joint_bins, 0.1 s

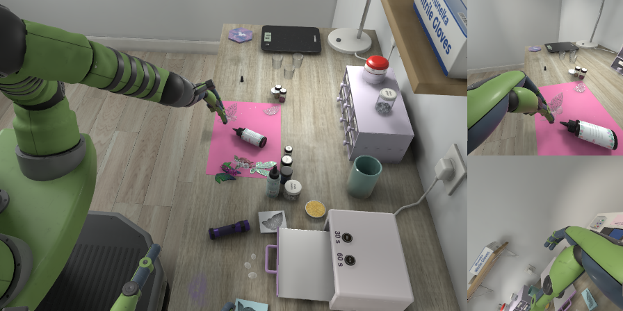R joints 22 -5 -1 145 129 52 -81, 529 -259 292, 57 82 -7, 82 -57 0, 118, tips 15 -28 141, 23 110 144, 6 110 144. L joints 109 -61 98 140 159 -4 -50, 511 327 47, 48 3 -88, 7 -100 0, 0, tips 16 -31 146, 15 -49 144, 6 -35 75. Torso joints 304. Camera 610 -459 790, -6 65 -76, 100 8 0

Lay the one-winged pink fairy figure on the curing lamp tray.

128 128 128 128 128 128 128 255 128 128 128 128 128 128 128 128 128 128 130 128 128 119 127 136 1 128 128 128 128 128 128 128 128 127 128
